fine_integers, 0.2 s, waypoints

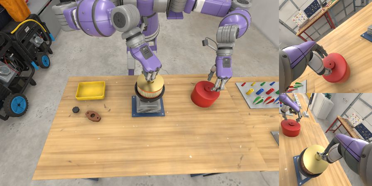R 583 -4 238, -1 0 -100, 75 66 0, 0, tips 15 38 124, 17 51 125, 6 44 64, -10 42 57. L 528 314 127, 0 0 -100, -100 -1 0, 50, tips 15 -14 124, 24 -79 125, 6 -79 125, -10 -40 66. Base. Camera 939 -57 631, -59 2 -81, 3 100 1
58319,-417,23832,-12858,-28618,56,0,1475,3816,12366,1669,5096,12521,630,4362,6440,-1019,4166,5705,52782,31358,12737,-22291,22110,-11,4987,1514,-1429,12431,2393,-7905,12527,604,-7928,12524,-992,-4033,6553,0,0,0

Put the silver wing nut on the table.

58325,-421,24469,-12216,-28941,-19,0,1599,5024,11983,1883,3862,12104,629,4457,6341,-1017,4205,5624,52783,31376,12687,-22292,22116,-6,5019,1445,-1361,12432,2390,-7913,12525,600,-7935,12520,-998,-4099,6488,-15,-8,-5
